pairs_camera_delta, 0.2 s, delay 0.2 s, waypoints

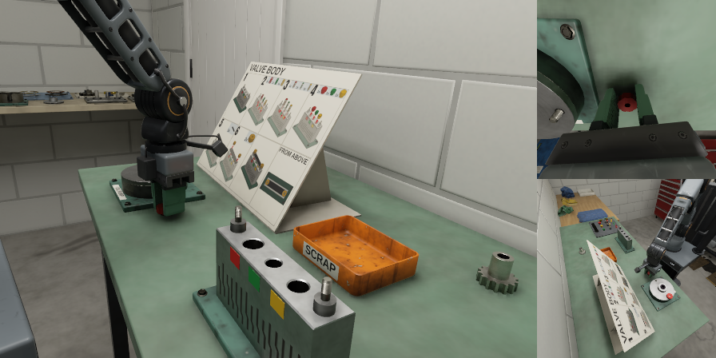R -181 45 684, -4 95 32, 67 26 -70, 28. Camera 297, 4 -94 -33

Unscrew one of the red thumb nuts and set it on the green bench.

position x=-1 y=+6 z=+1 rotation rx=+0.0 ry=+0.0 rz=+0.0 grip=+12
